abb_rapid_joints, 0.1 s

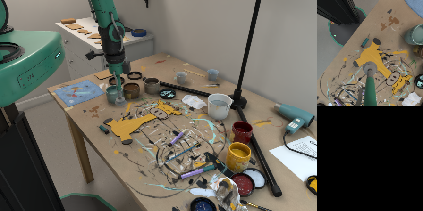R joints -49 24 37 106 0 13 49, 275 247 133, 0 0 -100, 0 100 0, 40. Torso joints 837. Camera 495 -462 620, -9 82 -57, 99 10 0
MoveAbsJ [-48.8,24.0,37.4,105.7,0.0,12.7,48.7], vmax, fine, tool0;
g_MoveTo 40.0;
Set_torso [837.1];

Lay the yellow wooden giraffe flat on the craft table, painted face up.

Stop;
